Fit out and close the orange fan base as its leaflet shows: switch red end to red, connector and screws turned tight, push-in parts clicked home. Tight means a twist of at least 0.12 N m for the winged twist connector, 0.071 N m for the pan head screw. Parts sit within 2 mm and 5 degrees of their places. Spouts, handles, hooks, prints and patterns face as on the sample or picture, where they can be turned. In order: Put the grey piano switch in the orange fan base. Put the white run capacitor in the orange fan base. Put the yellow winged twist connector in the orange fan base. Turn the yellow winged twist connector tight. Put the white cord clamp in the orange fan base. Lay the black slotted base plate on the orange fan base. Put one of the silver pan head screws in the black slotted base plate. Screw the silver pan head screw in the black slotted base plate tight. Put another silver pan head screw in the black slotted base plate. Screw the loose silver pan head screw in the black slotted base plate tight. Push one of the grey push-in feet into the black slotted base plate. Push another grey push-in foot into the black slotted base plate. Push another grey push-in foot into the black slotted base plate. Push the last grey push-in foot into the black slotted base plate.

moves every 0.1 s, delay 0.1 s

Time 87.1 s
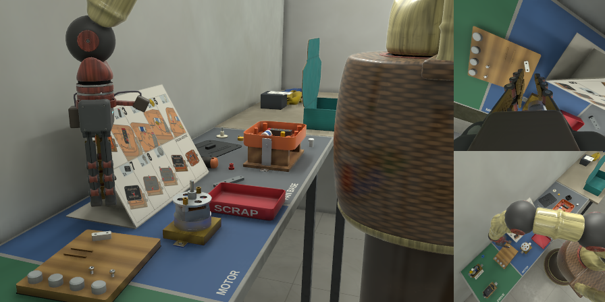C516 R443582450502600500478500598025e505428462

R496519496500494502500
R498509498499497501500
hold
hold
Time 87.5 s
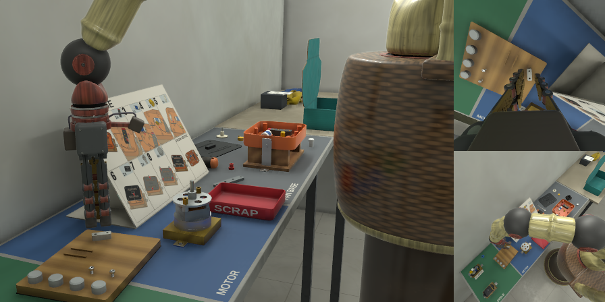C516 R441588448501600500472501596025e503433461

hold
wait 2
R502499501
R502499502
R502498502
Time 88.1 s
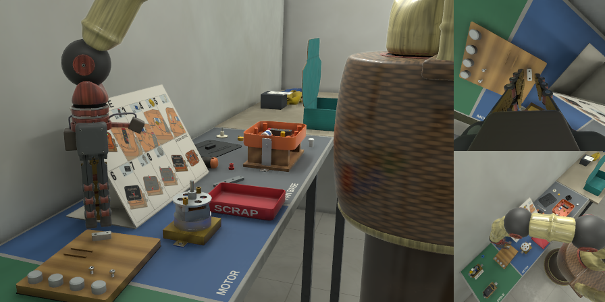C516 R441588448501600500472501596025e503433461

hold
hold
hold
R502503500
R503508500500499501500
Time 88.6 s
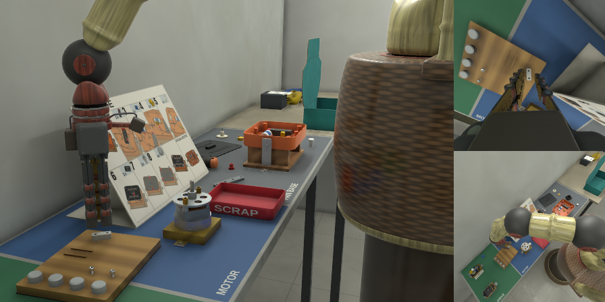C516 R441588449501600500472501596025e503433461

R504512500
R502513500
R502512500
R502509500
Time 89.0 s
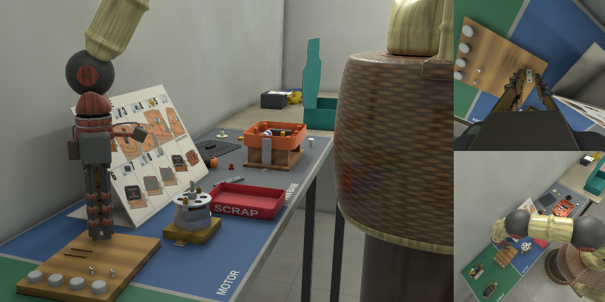C516 R442594449500600500471500596025e502438461

R501503500
hold
hold
hold
R502499500501500500483
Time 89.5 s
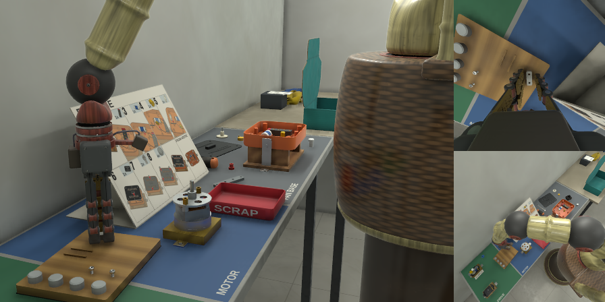C516 R442596449500600500471500596025e501439461

hold
R501498500500500500500
hold
hold
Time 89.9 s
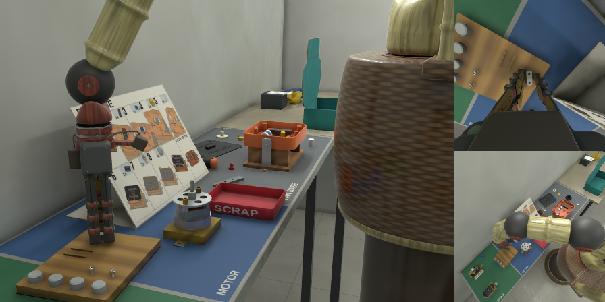C516 R442596449500600500471500596025e501439460

hold
hold
hold
hold
